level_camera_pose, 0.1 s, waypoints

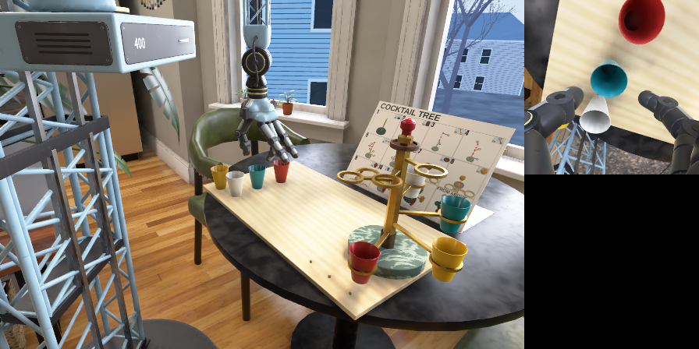R -16 375 1011, 0 100 -2, 80 -1 -60, 66, tips 0 -46 176, 30 122 159, 0 43 178, -30 125 157. Base. Camera 513, 0 41 91, 100 1 0
R496594503500600498580499440066t500500500i500500500m500500500r500500500 B500500500

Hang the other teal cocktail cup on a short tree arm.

R496597504500600499580500440068i500504496
